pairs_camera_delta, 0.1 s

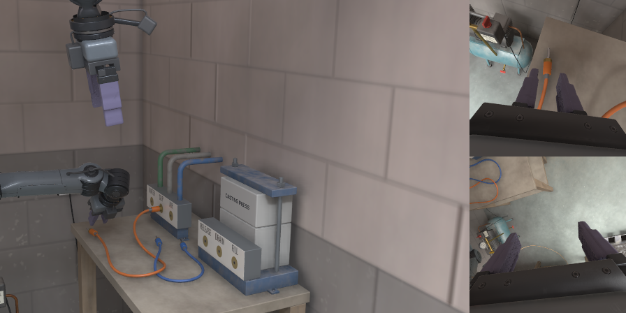R -216 -82 963, 6 90 42, 40 37 -84, 94. L -426 195 1781, -43 57 70, 81 -10 58, 32. Base. Camera 648, 3 -98 -21

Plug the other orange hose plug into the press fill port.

R: position x=+0 y=+0 z=+0 | L: position x=-11 y=+16 z=+20 rotation rx=+0.0 ry=+0.0 rz=+0.1 | base forward=+0 left=+0 turn_left=+0.0
